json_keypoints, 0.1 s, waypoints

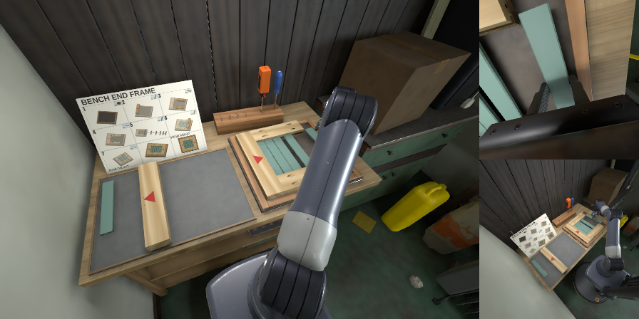R 497 -443 52, 0 0 -100, 5 -100 0, 38. Base. Head -20 49. Camera 15 124 680, 62 -23 -75, -35 -94 0
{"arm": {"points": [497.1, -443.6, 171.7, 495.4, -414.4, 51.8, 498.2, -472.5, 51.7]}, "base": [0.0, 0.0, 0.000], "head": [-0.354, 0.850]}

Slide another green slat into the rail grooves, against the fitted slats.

{"arm": {"points": [496.4, -441.5, 168.1, 496.3, -431.4, 48.1, 497.5, -451.5, 48.1]}, "base": [0.0, 0.4, 0.001], "head": [-0.339, 0.832]}
